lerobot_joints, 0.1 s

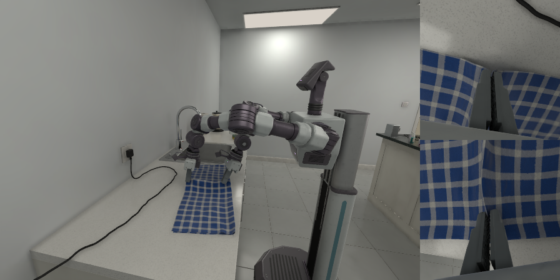R joints 106 -22 -102 81 -71 -5 -5, 478 215 946, 36 14 -92, 33 -95 -2, 5. L joints 109 24 -121 71 -66 15 -33, 652 235 944, 18 1 -98, 15 -99 2, 3. Torso joints 692. Camera 367 1038 1387, 20 -94 -26, -98 -21 1
{"right_j1.pos": 106.5, "right_j2.pos": -21.9, "right_j3.pos": -101.7, "right_j4.pos": 81.0, "right_j5.pos": -71.4, "right_j6.pos": -4.8, "right_j7.pos": -4.7, "right_grip.pos": 4, "left_j1.pos": 108.8, "left_j2.pos": 24.4, "left_j3.pos": -121.0, "left_j4.pos": 71.2, "left_j5.pos": -66.3, "left_j6.pos": 15.2, "left_j7.pos": -33.1, "left_grip.pos": 2, "t1.pos": 691.7}

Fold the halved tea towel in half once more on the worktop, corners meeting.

{"right_j1.pos": 106.7, "right_j2.pos": -21.8, "right_j3.pos": -101.4, "right_j4.pos": 80.5, "right_j5.pos": -71.3, "right_j6.pos": -4.2, "right_j7.pos": -5.2, "right_grip.pos": 7, "left_j1.pos": 109.0, "left_j2.pos": 24.7, "left_j3.pos": -120.8, "left_j4.pos": 71.5, "left_j5.pos": -66.4, "left_j6.pos": 15.1, "left_j7.pos": -33.0, "left_grip.pos": 0, "t1.pos": 691.8}
